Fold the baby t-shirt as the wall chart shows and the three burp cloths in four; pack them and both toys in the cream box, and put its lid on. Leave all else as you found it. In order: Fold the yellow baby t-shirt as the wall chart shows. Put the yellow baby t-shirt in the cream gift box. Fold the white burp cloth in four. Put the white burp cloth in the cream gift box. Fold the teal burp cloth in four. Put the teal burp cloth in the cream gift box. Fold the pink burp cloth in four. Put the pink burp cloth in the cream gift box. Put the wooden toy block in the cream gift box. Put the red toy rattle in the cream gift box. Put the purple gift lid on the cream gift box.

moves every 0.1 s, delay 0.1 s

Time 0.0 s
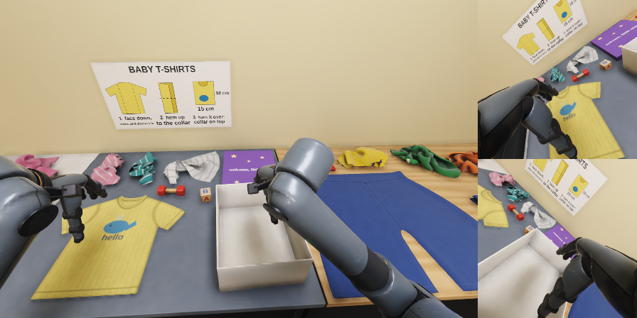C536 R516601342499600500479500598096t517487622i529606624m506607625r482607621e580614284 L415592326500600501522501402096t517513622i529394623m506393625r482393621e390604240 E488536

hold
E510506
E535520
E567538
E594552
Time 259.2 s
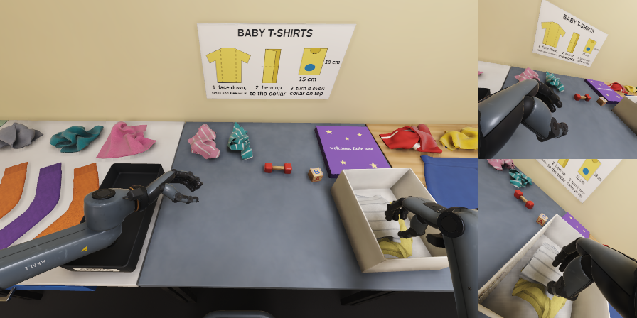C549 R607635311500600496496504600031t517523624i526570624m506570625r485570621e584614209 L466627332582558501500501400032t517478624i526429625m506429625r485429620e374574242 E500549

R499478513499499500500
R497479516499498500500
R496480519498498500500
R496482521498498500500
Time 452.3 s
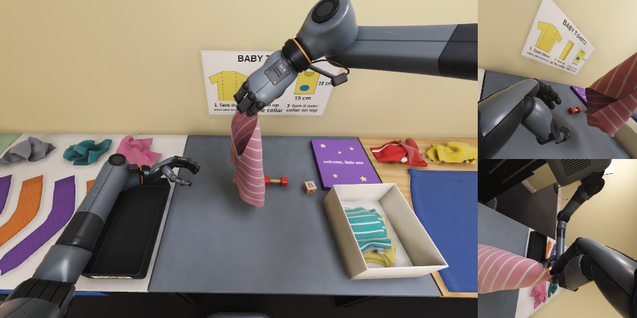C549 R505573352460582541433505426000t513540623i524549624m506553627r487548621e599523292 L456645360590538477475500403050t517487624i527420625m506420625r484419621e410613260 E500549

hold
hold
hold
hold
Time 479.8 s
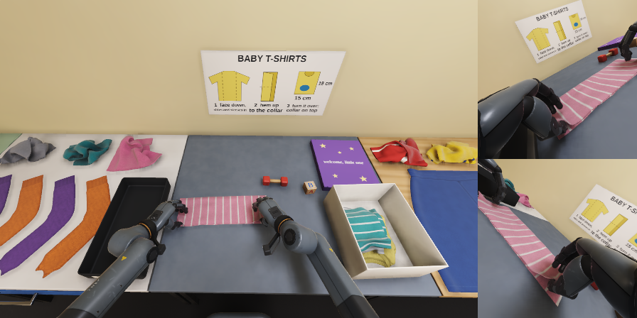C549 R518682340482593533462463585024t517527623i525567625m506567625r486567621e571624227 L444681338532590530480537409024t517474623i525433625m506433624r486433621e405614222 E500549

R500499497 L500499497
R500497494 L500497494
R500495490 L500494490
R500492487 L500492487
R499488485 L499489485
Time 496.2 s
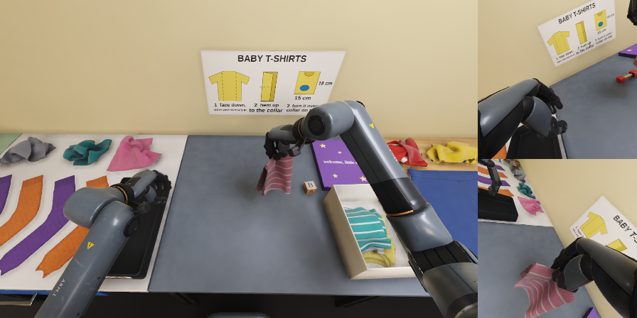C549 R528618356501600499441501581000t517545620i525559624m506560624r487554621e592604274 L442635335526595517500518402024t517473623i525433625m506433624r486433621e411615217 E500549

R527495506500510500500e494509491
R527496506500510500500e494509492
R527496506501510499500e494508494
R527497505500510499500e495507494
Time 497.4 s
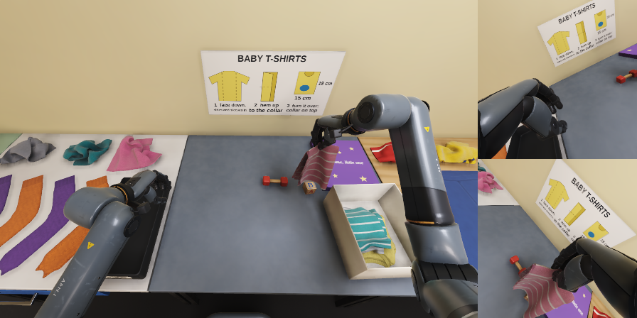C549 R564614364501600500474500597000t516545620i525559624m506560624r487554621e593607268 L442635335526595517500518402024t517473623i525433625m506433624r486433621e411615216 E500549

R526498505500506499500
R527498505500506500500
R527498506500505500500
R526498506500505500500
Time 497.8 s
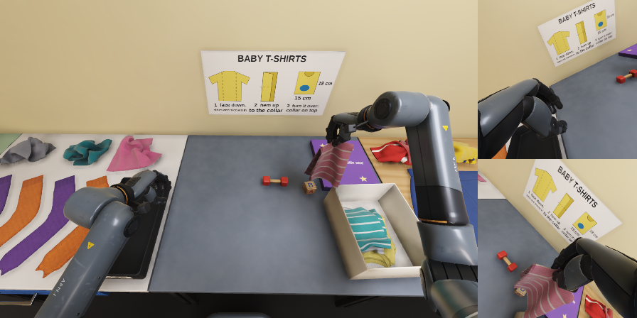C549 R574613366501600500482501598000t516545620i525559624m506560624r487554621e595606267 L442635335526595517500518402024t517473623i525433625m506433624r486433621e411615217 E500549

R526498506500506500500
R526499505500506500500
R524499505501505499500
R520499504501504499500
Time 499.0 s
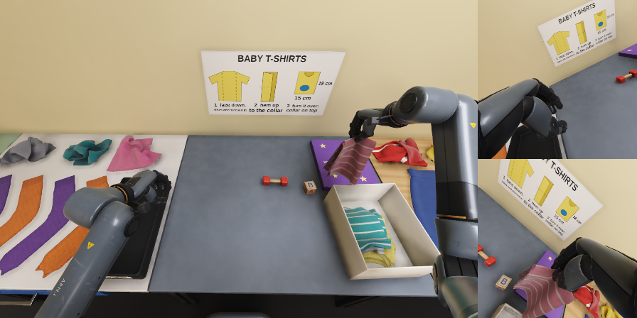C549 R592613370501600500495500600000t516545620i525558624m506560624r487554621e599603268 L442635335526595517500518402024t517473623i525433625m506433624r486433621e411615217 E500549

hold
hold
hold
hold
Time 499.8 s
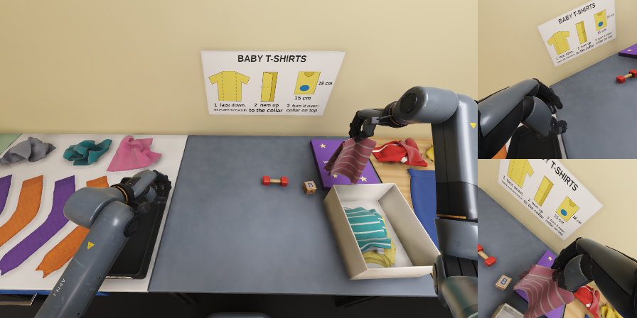C549 R592613370501600500495500600000t516545620i525558624m506560624r487554621e599603268 L442635335526595517500518402024t517473623i525433625m506433624r486433621e411615217 E500549

hold
hold
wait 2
R503500504
R506500509
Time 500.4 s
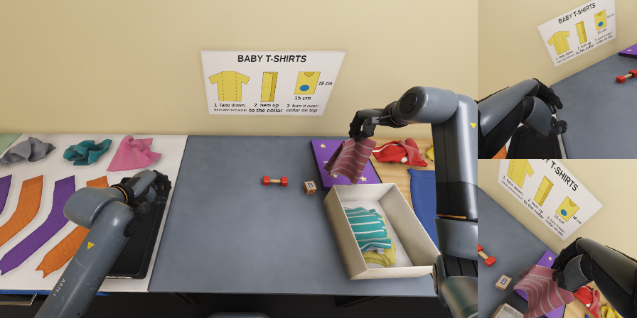C549 R592613370501600500495500600000t516545620i525558624m506560624r487554621e599603268 L442635335526595517500518402024t517473623i525433625m506433624r486433621e411615217 E500549

R510500515
R513501518500500501500
R515503519
R516505518
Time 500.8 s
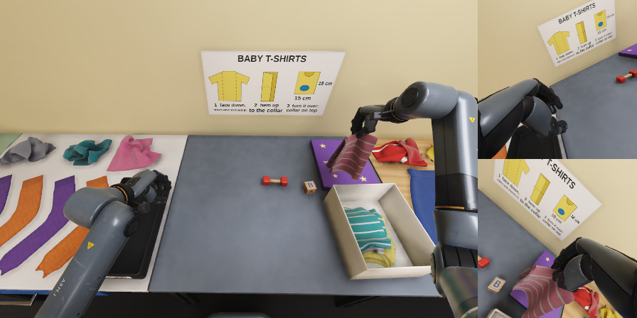C549 R595613376500600500495500600000t516545620i525558624m506560624r487554621e598600272 L442635335526595517500518402024t517473623i525433625m506433624r486433621e411615217 E500549

R515506514
R515507509500500500500
R515511503
R514515500
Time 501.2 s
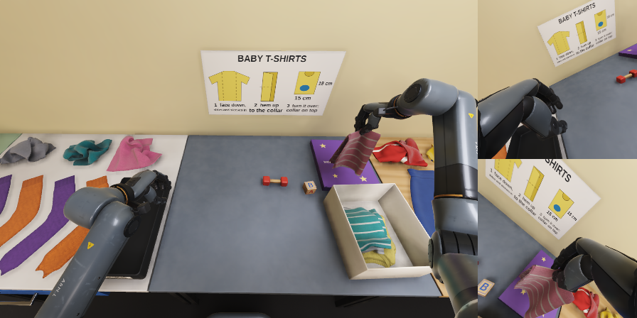C549 R602616382500600499494501600000t516545620i525558624m506560624r487554621e598597277 L442635335526595517500518402024t517473623i525433625m506433624r486433621e411615216 E500549

R511520497
R508522495501500500500
R504520490501500500500
R501517486502500500500
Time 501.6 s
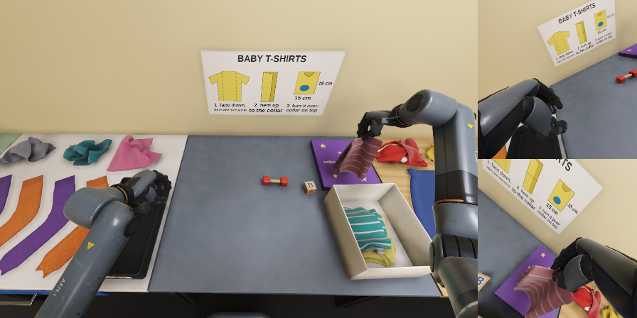C549 R607624382500600500494500600000t516545620i525558624m506560624r487554621e598599274 L442635335526595517500518402024t517473623i525433625m506433624r486433621e411615216 E500549

R499514480502500500500e498516478
R499513476502500500500
R500512476502500500500
R500512477
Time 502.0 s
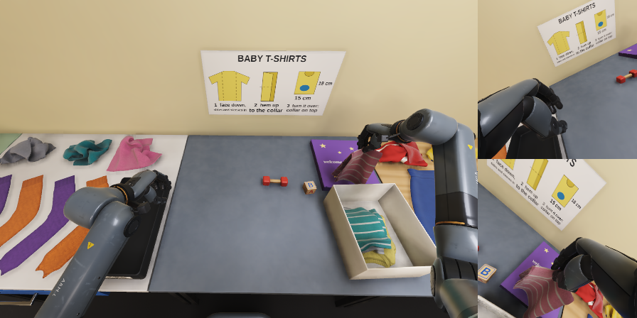C549 R607630374500600503495497600000t516545620i525558624m506560624r487554621e598605265 L442635335526595517500518402024t517473623i525433625m506433624r486433621e411615217 E500549

R500511477502500500500
R500511478502500500500
R499510477502500500500
R500510477502500501500
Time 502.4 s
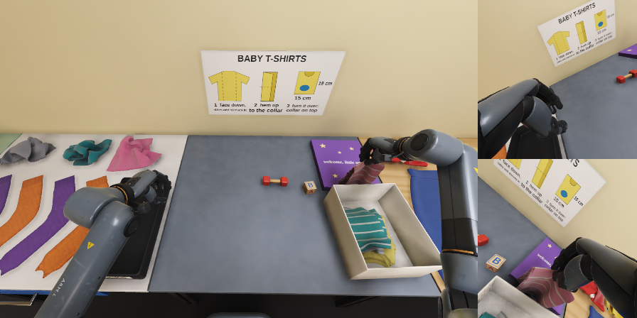C549 R607635364500600506495494600000t516545620i525559624m506560624r487554621e598610254 L442635335526595517500518402024t517473623i525433625m506433624r486433621e410615216 E500549

R500510477502500501500
R500510478503500500500
R500510477
R499510477501499500500
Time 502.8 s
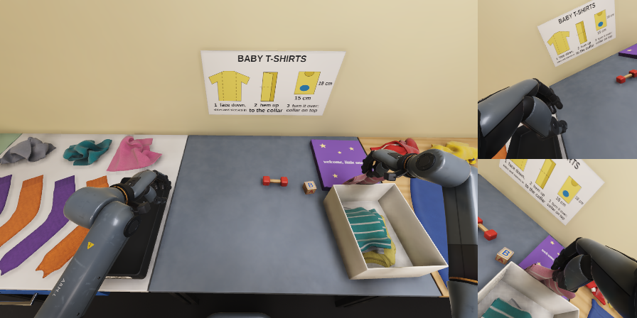C549 R607639354499600510495490599000t516545620i525559624m506560624r487554621e596613242 L442635335526595517500518402024t517473623i525433625m506433624r486433621e411615217 E500549

R499509477501499500500
R500509477501500500500
R500510477501500501500
R500510477501500501500
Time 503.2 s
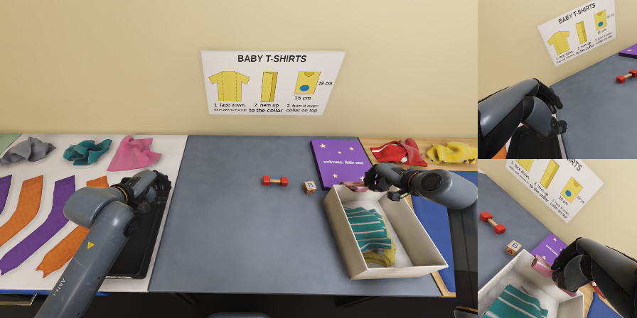C549 R607643344500599512494488599000t516545620i525559624m506560624r487554621e593615231 L442635335526595517500518402024t517473623i525433625m506433624r486433621e411615217 E500549

R500510478501500500500
R500511478
R500512479499500500500
R500513480498500500500
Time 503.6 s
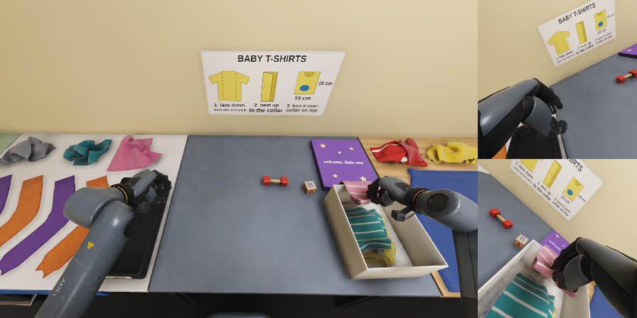C549 R607648335499599513494487599000t516545620i525559624m506560624r487554621e590615221 L442635335526595517500518402024t517473623i525433625m506433624r486433621e411615217 E500549

R500514481497500500500
R500515480497500500500
R500515480497500500500
R500515481497500500500
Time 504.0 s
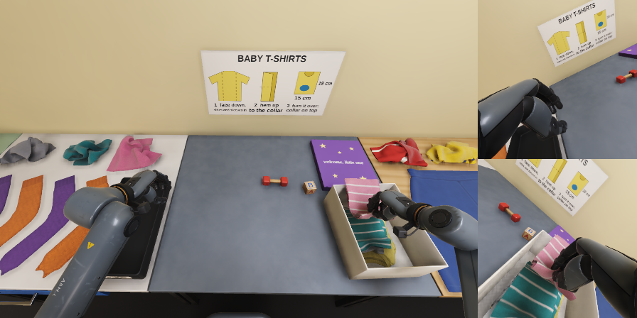C549 R607654326499600510494490599000t516545620i525559624m506560624r487554621e587615214 L442635335526595517500518402024t517473623i525433625m506433624r486433621e411615217 E500549

R499515482496500500500
R500515482495500500500
R500514484495500500500
R500512486496500500500
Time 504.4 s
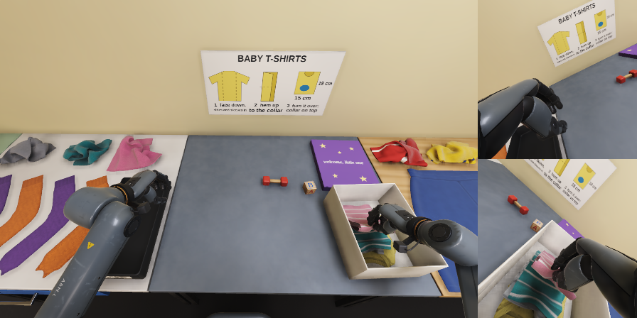C549 R607660318500600504494496600000t516545620i525559624m506560624r487554621e586614209 L442635335526595517500518402024t517473623i525433625m506433624r486433621e411615217 E500549

R500509490497500500500
R500507493
R500504496
hold
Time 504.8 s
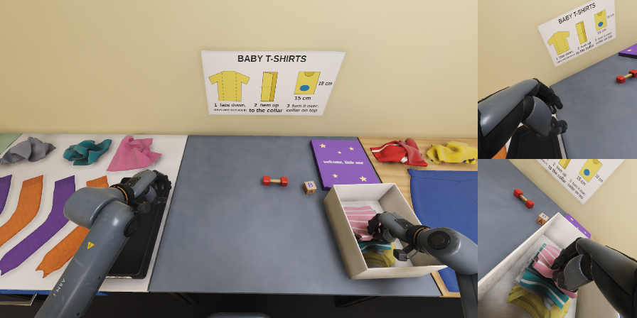C549 R607665313500600500494500600000t516545620i525559624m506560624r487554621e585613207 L442635335526595517500518402024t517473623i525433625m506433624r486433621e411615217 E500549

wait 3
R500500500
R500502499
R500504498
R500505497
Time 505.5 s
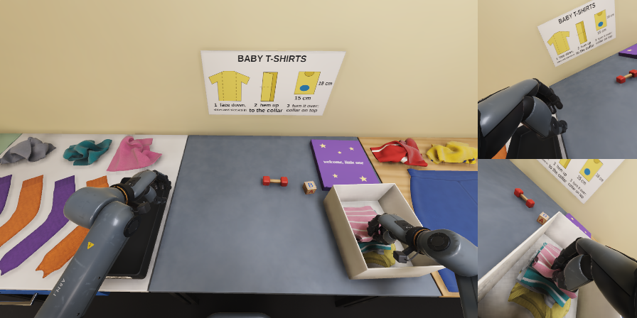C549 R607665312500600500494500600000t516545620i525559624m506560624r487554621e584613206 L442635335526595517500518402024t517473623i525433625m506433624r486433621e411615217 E500549

R500505497
R500505497
R499504497
hold
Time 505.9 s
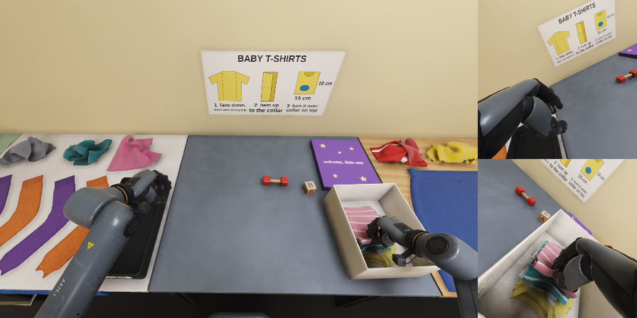C549 R607668311500600500494500600000t516545620i525559624m506560624r487554621e584613205 L442635335526595517500518402024t517473623i525433625m506433624r486433621e411615217 E500549

R500501499
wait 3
Rt504519490i499486494m500492496r500501500
Rt502504498i500496498m500499499r499507500
Rt501485502i501507500m500507500r499511500
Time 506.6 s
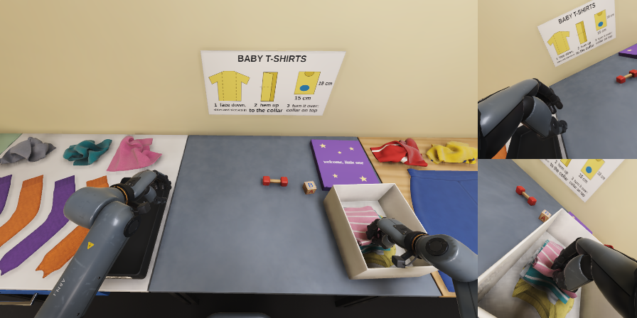C549 R607668311500600500494500600000t516545620i525559624m506560624r487556621e583613205 L442635335526595517500518402024t517473623i525433625m506433624r486433621e411615217 E500549

Rt501479503i501511501m500510500r499508499
Rt500478503i501512501m500510500r499509500
Rt500489501i501506500m500505500
Ri500501500
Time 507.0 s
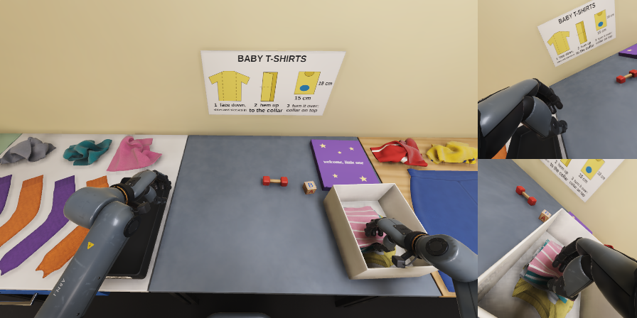C549 R607668311500600500494500600029t517524623i526570625m506570624r486567621e583613205 L442635335526595517500518402024t517473623i525433625m506433624r486433621e411615217 E500549

Rr500502500
Rt500501500
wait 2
R500498497
R500495493
R499491490
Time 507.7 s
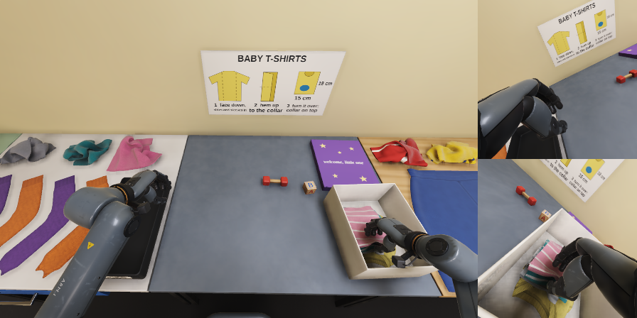C549 R607668310500600500494500600030t517524623i526570625m506570624r485570621e583613205 L442635335526595517500518402024t517473623i525433625m506433624r486433621e411615216 E500549

R499487490
R500483494
R500480500
R500479505
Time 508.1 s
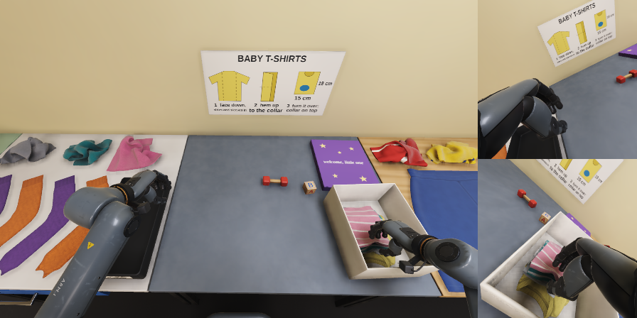C549 R607663307500600500495500600030t517524623i526570625m506570624r485570621e583611201 L442635335526595517500518402024t517473623i525433625m506433624r486433621e411615217 E500549

R500478509
R500478510500499500500
R499479509500498500500
R498480509500497500500
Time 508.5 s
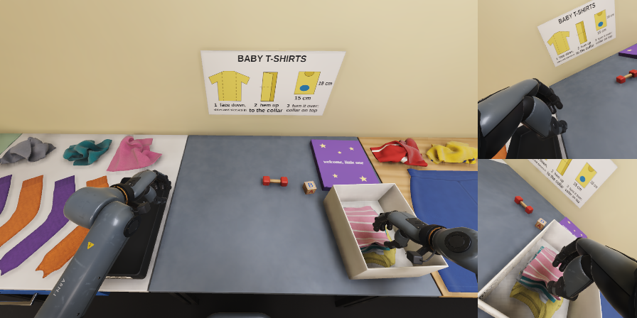C549 R607653310500600500494500600030t517524623i526570625m506570624r485570621e586611203 L442635335526595517500518402024t517473623i525433625m506433624r486433621e411615217 E500549

R497480509500496500500
R495480510500496500500
R493481510500496500500
R491482510500496500500
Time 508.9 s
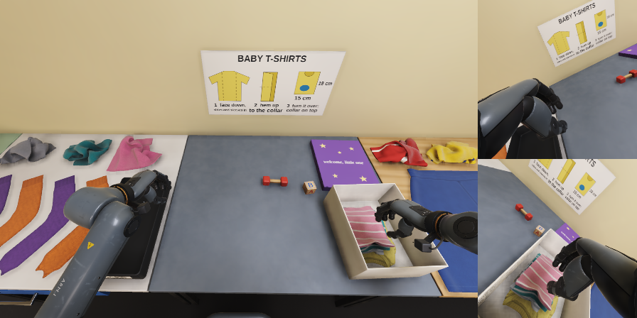C549 R606645314500600500489500599030t517524623i526570625m506570624r485570621e591610207 L442635335526595517500518402024t517473623i525433625m506433624r486433621e411615217 E500549

R489482510500496500500
R488482510500496500500
R487483511500495500500
R485484511500495500500
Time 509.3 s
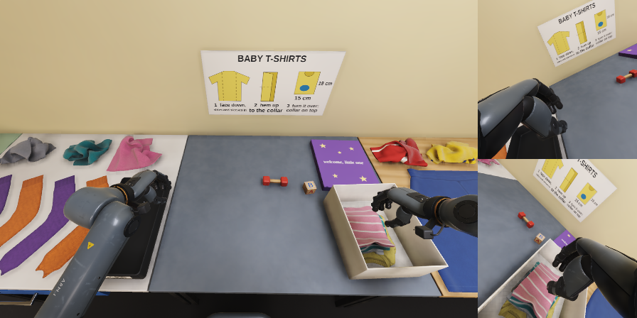C549 R601637318500600500483500599030t517524623i526570625m506570624r485570621e595609212 L442635335526595517500518402024t517473623i525433625m506433624r486433621e411615217 E500549

R484484512500496500500
R485485511500497500500
R487488509500497500500
R490491507500497500500
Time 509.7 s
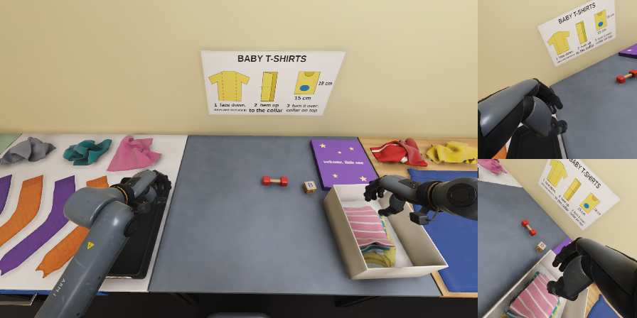C549 R595630323500600500477500597030t517524623i526570625m506570624r485570621e598609218 L442635335526595517500518402024t517473623i525433625m506433624r486433621e411615217 E500549

R493494505
R496497503
hold
hold
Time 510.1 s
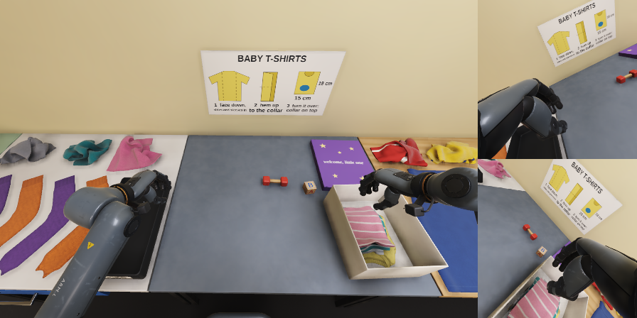C549 R592627325500600500474500597030t517524623i526570625m506570624r485570621e599609221 L442635335526595517500518402024t517473623i525433625m506433624r486433621e411615217 E500549

hold
B500500502
B500500507
B499500515
B499500523
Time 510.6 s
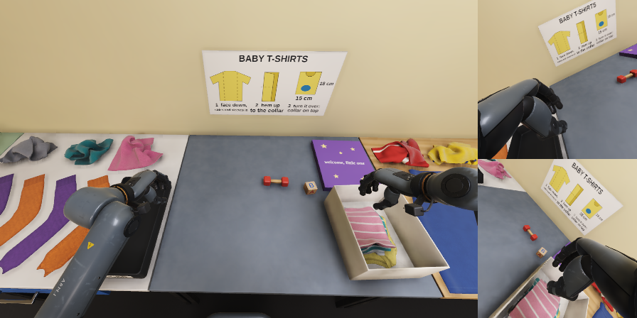C549 R592627325500600500474500597030t517524623i526570625m506570624r485570621e599609221 L442635335526595517500518402024t517473623i525433625m506433624r486433621e410615217 E500549

B499500531
L499500500 B499500538
R499500501 L499500500 B498500545
B498500550
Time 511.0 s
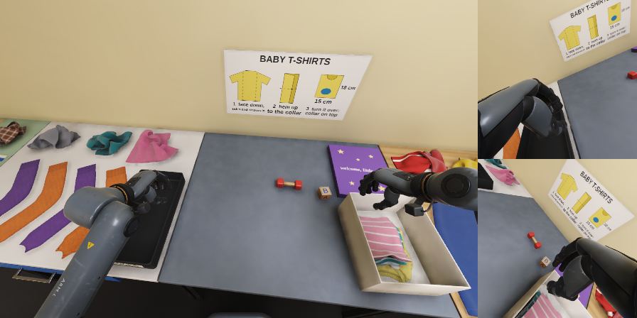C549 R592627325500600500474500597030t517524623i526570625m506570624r485570621e599609220 L442635335526595517500518402024t517473623i525433625m506433624r486433621e410615218 E500549

L499500499 B498500556
R499499500 B498500561
R499500500500499500500 B498500567
R499500500 B498500572
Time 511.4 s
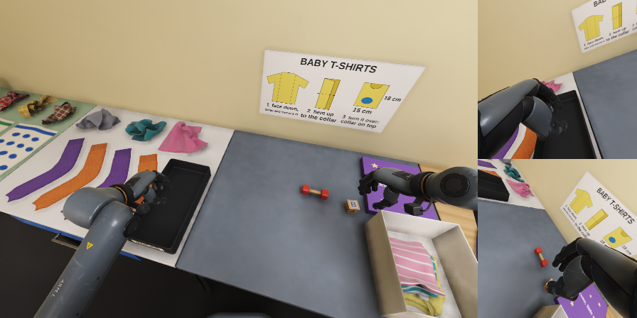C549 R591627326500600500474500597030t517524623i526570625m506570624r485570621e599609219 L441635335526595517500518402024t517473623i525433625m506433624r486433621e410615219 E500549

L499500500 B497500576
B497500579
B497500582
B497500584
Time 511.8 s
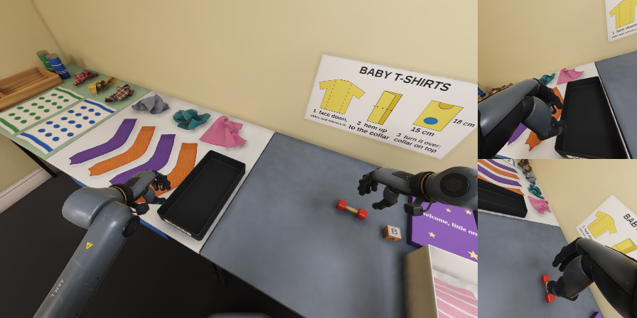C549 R591627325500600500473500596030t517524623i526570625m506570624r485570621e599609219 L441635335526595517500518402024t517473623i525433625m506433624r486433621e410615219 E500549

B497500585
B497500585
L500500500500499500500 B497500585
B497500585
